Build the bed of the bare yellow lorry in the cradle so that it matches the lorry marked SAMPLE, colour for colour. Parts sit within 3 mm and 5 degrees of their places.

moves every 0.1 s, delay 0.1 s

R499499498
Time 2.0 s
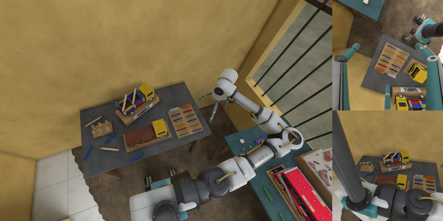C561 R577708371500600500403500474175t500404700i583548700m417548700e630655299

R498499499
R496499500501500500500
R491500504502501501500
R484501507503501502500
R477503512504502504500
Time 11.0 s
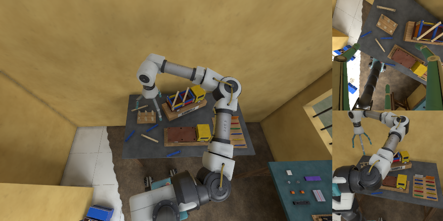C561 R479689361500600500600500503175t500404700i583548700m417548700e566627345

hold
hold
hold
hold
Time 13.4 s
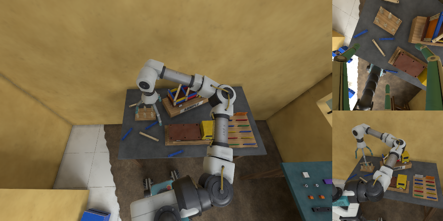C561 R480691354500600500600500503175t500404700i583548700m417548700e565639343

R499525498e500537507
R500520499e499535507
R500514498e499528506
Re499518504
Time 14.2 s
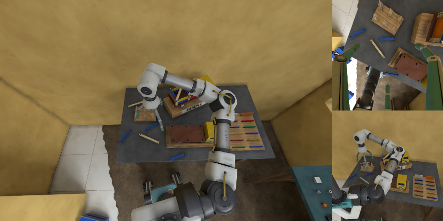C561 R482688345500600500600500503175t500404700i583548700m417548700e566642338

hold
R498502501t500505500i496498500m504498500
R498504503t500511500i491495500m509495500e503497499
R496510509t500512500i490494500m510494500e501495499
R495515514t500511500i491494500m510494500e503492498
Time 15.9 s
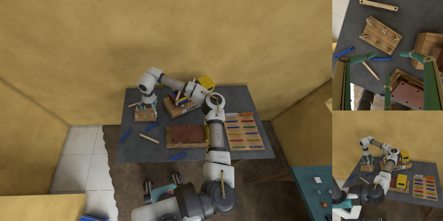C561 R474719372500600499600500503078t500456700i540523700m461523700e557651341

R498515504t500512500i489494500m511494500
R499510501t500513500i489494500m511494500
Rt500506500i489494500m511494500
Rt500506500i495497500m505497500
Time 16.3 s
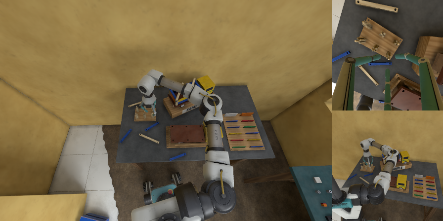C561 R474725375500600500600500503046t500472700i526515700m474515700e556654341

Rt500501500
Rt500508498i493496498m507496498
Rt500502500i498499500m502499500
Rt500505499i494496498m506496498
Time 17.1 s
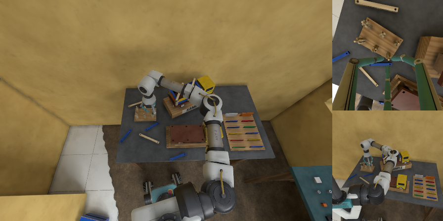C561 R474727375500600500600500503028t500480700i518510699m483510699e556654341

R500527498
R500528498
R499522499t500506500i495497500m505497500
R499517499t500511500i490495500
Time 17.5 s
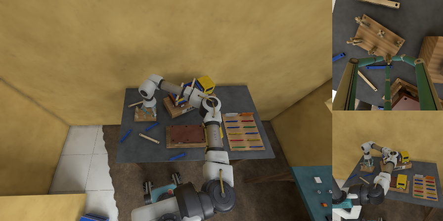C561 R474735375500600500600500503029t500479700i519510700m482510700e556659341

R499509499t500506500i495497500m505497500
Rt500505500i495497500m505497500
Rt500503499i495498498m505498498
Rt500507497i490495496m510495496
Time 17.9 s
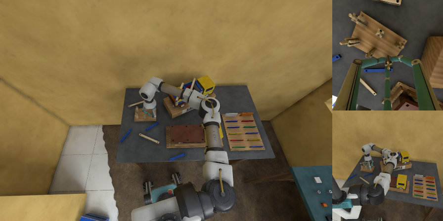C561 R474740375500600500600500503015t500488700i513507700m486507700e556661341

Rt500507497i488495495m511495495
R500499499t500507497i487494495m513494495
Ri486494495m514493495
Rm514495495
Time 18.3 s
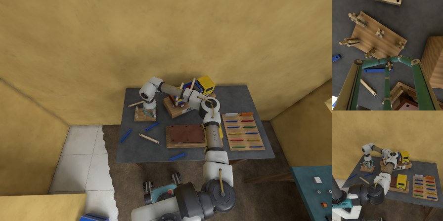C561 R474740375500600500600500503009t500493698i511505699m488505699e556661341

Ri485494494
Rm514496495
R499498499i486495495
R499493499
R500485498
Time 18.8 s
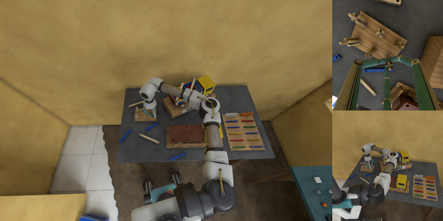C561 R474740375500600500600500503009t500493698i511504699m488505699e556661341

R506472495
R514462490m514497495
R529459482500500499500
R541463474
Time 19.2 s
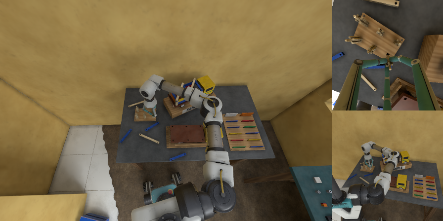C561 R476732374500600500600500503009t500493697i511505699m488505699e559657340

R552470470i485496495
R557477468499500499500
R560482469499500498500e560492480
R561486471e558493477
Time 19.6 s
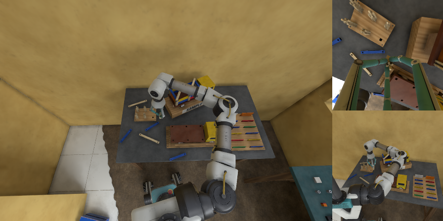C561 R492722365500600501600500503009t500493697i511505699m488505699e576653337

R563488474499500498500m515497496e558494473
R564489477499500498500m515498495
R565490480499500498500t500503499
R566491483499500498500i484496494m515497495
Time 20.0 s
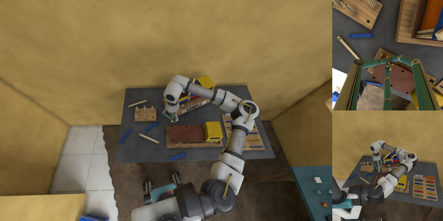C561 R513717356502600501600498503009t500493697i511505699m488506699e596650328

R567492487
R567494490499500498500
R567497492i484497494
R564502494500500498500
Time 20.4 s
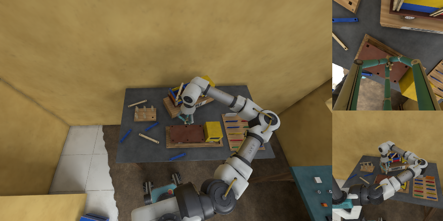C561 R536715352503600500600497503009t500493697i511505699m489506699e614651315

R555508496
R543513497500500498500
R526514498
R513513499
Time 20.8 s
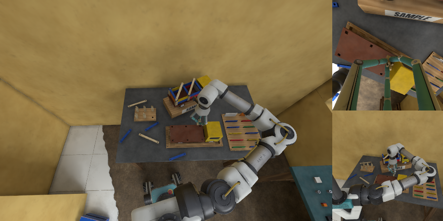C561 R555717351504600500600496503009t500493697i511505699m489506699e625654301

R504509499t500502500
R500504499
hold
Ri483497494
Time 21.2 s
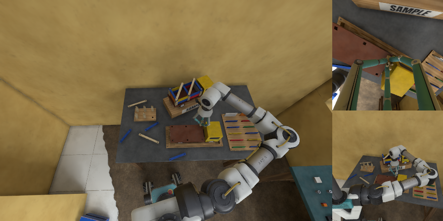C561 R559721350505600500600495504009t500493698i511505699m489506699e627655299

hold
hold
R499499499500501500500
R500501499500502500500
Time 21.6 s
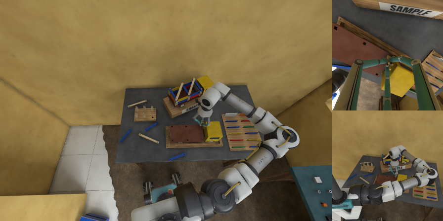C561 R559721350506600500600495503009t500493698i511505699m488506699e627655299

R500503499
R500505499
R499505499m516498494e501499498
R499506499t500501499e501499498
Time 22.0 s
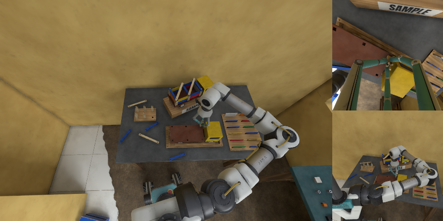C561 R559722350505600500600495502009t500493698i511505699m488506699e627655299

R499506499500500501500e503499496
R499506498m516497495
R499504498
R499501499t500501500
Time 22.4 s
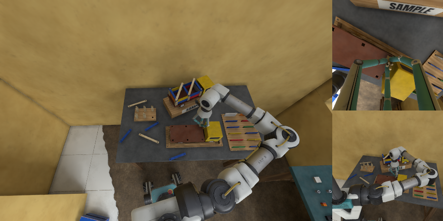C561 R559725351505600499600495502009t500493697i511505699m488506699e627655299

R499500499
hold
Rm516498495
hold
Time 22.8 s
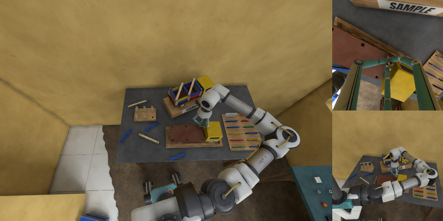C561 R559726351505600499600495502009t500493698i511505699m488506699e627655299

Ri487498496m512498496
Rt500501500i496499499m504499499
Rt500499500i501500500m499500500
R499499499t500498500i501501500m499501500
Rt500497500i501501500m499501500
Rt500497500i502502500m499502500
Rt500496500i503502500m497502500
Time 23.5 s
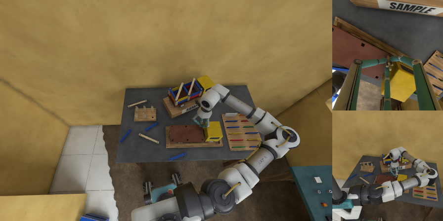C561 R559726351505600499600495502013t500491698i513506699m486507699e627655299

hold
Rt500495501i501501500m499501500
R499495499t500495501i501501500
R499490499t500496501
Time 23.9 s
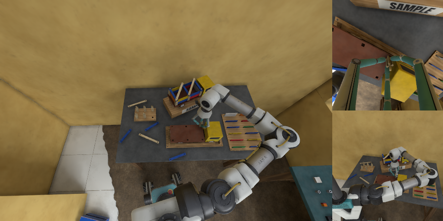C561 R559726351505600499600495502021t500486698i516508699m483509699e627655299

R498482499t500498501
R495476498i500501500
R484475498t500497500i502502500m498502500
R467480498t500497500
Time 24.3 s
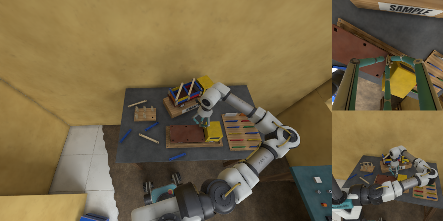C561 R559721350504600499600496502024t500482700i516509699m484509699e627654299

R451488498
R439494499
R433498501500500501500e460494542
R430500503
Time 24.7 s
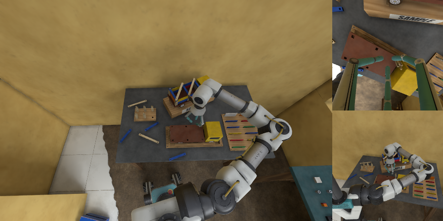C561 R545716350505600500600495502029t500479699i518510699m482511699e619652309

R431502507
R431503512
R433504518500499502500
R435504523
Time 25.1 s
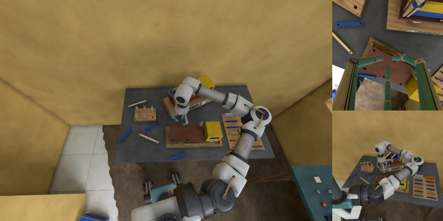C561 R522717353504600499600496502029t500479699i518510699m482511699e602651324

R438504528
R441505534501500502500
R444505539e445499520
R447506543e447501516
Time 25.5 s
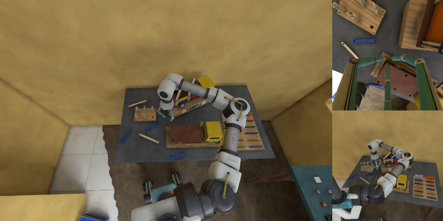C561 R500719362503600498600497503030t500479699i518510699m482511699e582652335

R451507546502500502500e445502514
R454508547
R460510545
R466512538
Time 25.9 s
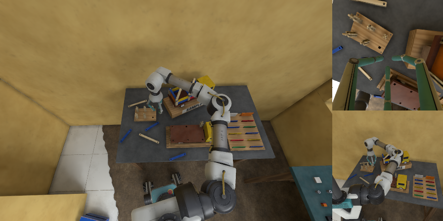C561 R483722378501600499600499502030t500479699i518510699m482511699e563652340

R475513528
R486513517
R494509507
R498505502
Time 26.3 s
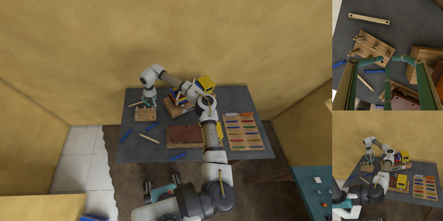C561 R474726389501600499600499502030t500479699i518510699m482511699e549654341

hold
hold
hold
R500499498
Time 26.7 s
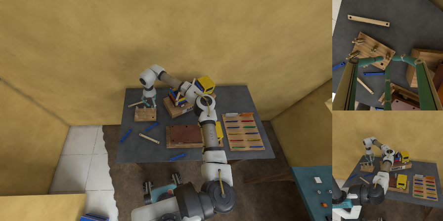C561 R473728390500600500600500502030t500479699i518510699m482511699e548655341

R500500498
R499505498
R499512499
R499522499
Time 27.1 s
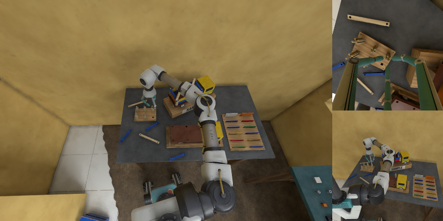C561 R473729390500600500600500502030t500479699i518510699m482511699e548655341

R500528499t500503500i498499500m501499500
R500526499t500508500i493496500m506496500
R500519498t500501500i499499500m501499500
R499510498t500505498i493496498m507496498
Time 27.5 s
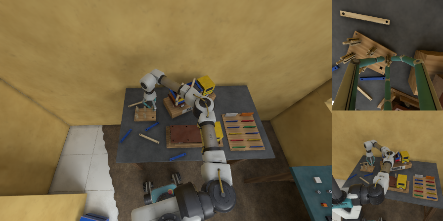C561 R473738390500600500600500502020t500484699i514508699m485509699e548659341

Rt500502500i499499500m501500500
Rt500504501i497499501m503499501
Rt500502501i502502501m498502501
Rt500501499i498499499m501499499
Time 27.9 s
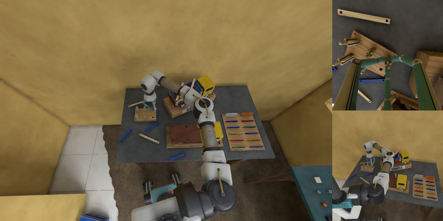C561 R473740390500600500600500502017t500487700i513507700m486508700e548661341

Rt500504498i493496497m507496497
Rt500509496i486492495m514492495
Rt500510497i485492495m515492495
hold
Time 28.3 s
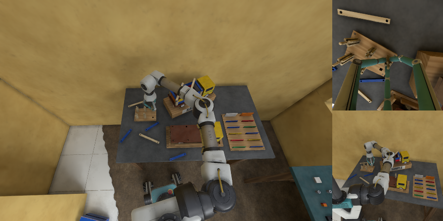C561 R473740390500600500600500502012t500490698i512506699m488506698e548661341

Rm513494496
R500495499
R499490499t500507498i485494495m514494495
R502482495
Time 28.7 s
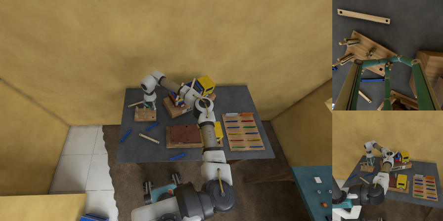C561 R473739390500600500600500502009t500493697i511504699m488505698e548661341

R507476489i486496495
R516472479m514496495
R527472468t500504498
R536475459
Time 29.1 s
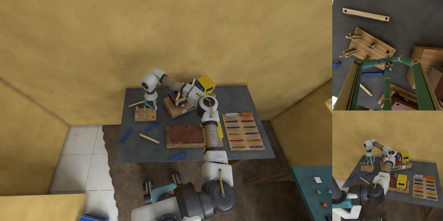C561 R477732386500600500600500502009t500493697i511505699m488505698e553657341

R542477455
R546479454t500504499i485497495
R548480455m515497495
R551481458
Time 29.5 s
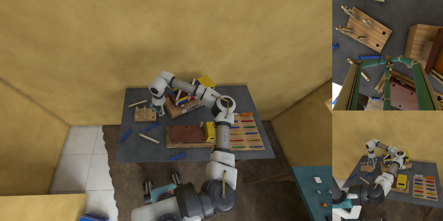C561 R491724371500600501600500503009t500493697i511505699m488505698e571654338

R553482462
R556484466
R558485470t500503499e555494470
R560488473499501499500i484497495m515497495
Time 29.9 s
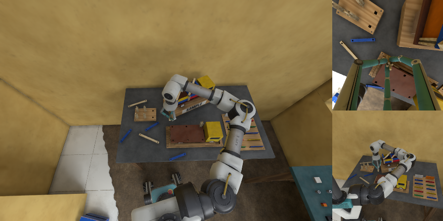C561 R509719359500600501600500502009t500493697i511505699m488505698e591652331

R560491476
R555498480
R546505485499500499500
R532511490t500502500
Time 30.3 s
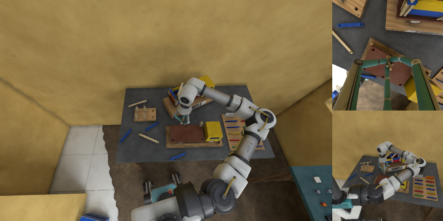C561 R529717352500600501600500502009t500493697i511505699m488506699e609651319

R518513494i484497494
R507511497
hold
Rm516498495
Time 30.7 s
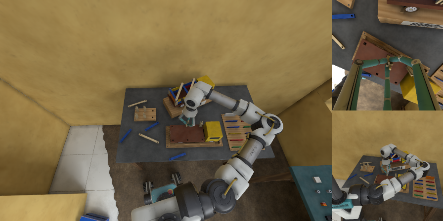C561 R535721350501600500600499502009t500493698i511505699m488505699e615654313

hold
Rt500502499
hold
Ri483497494
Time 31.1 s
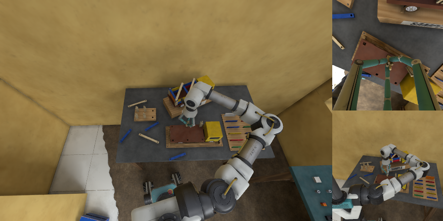C561 R535722350501600500600499502009t500493698i511505699m489506699e615654313

Rt500501500
Ri483498494
R499498499
hold
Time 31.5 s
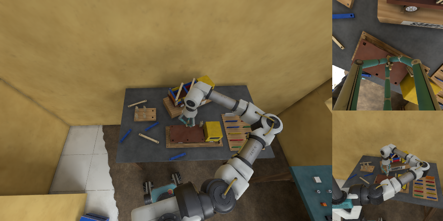C561 R535722350501600500600499502009t500493698i511505699m489506699e615654313

hold
R498499499500500499500
R496500499500500497500
R495501498500500496500
R496502498
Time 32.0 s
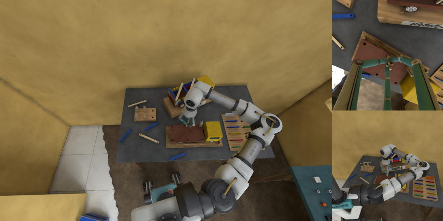C561 R535722350502600500600498502009t500493698i511506699m489506699e614654314

R498503498
R499504498
R499505499
R499506499
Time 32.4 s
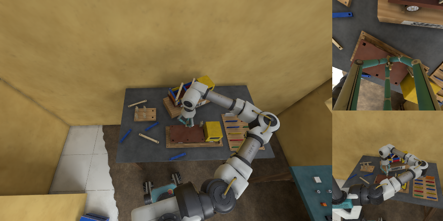C561 R534723350504600500600496502009t500493698i511506699m489506699e613654316

R499506499t500501500
R499506498
R499505498
hold
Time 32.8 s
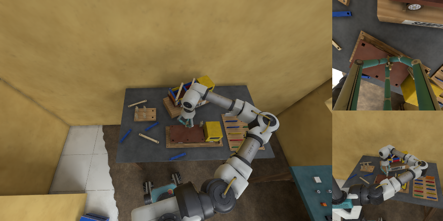C561 R534725350504600500600496502009t500493698i511506699m489506699e613655316

R500500499
hold
hold
hold
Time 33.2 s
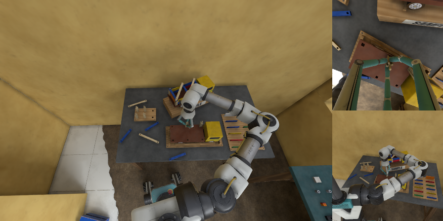C561 R534726350504600500600496502009t500493698i511506699m489506699e613655316

hold
R499499499t500500499i491499498m508499498
Rt500499500i500500501m500500501
Ri501501500m499501500
Rt500498501i501501500m499501500
R499499499t500498500i501501499m499501499
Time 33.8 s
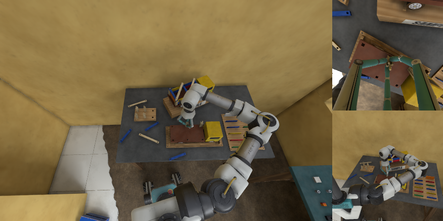C561 R535726350504600500600496502012t500492698i513506700m487506700e613655316

Rt500497500i502502500m498501500
Rt500493500i504503500m496503500
Rt500492501
R499498499i501501500m499501500
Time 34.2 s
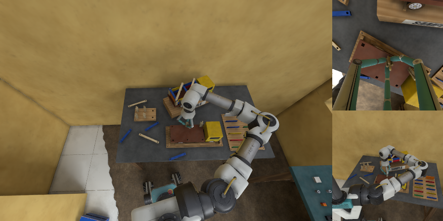C561 R534726350504600500600496502019t500488698i515508699m484508699e613655316

R499494499
R499488499
R498477500t500499500
R495468500t500497500i502501500m499501500
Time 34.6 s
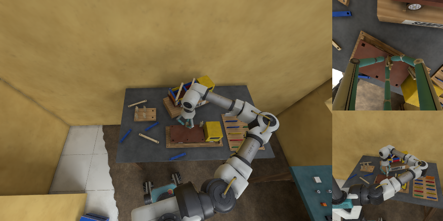C561 R534725350504600500600496502025t500482699i516509699m483509699e613655316

R483465504i502502500m498502500e488485510
R469469508
R454479514500500500500
R444489517
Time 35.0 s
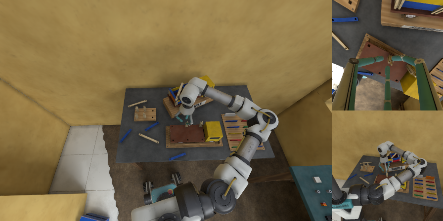C561 R530714352504600500600496502030t500479699i518511699m482511699e608650319

R439497518500500501500
R438502518
R438506518501499502500
R438509518
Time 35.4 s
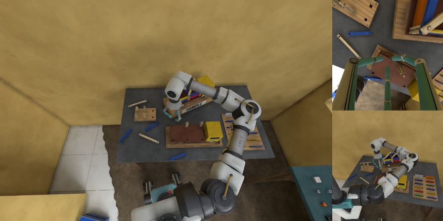C561 R511712358504600499600496502030t500479699i518511699m481511699e591648330

R438511518
R439512518501500502500e446503517
R439512518
R439513518
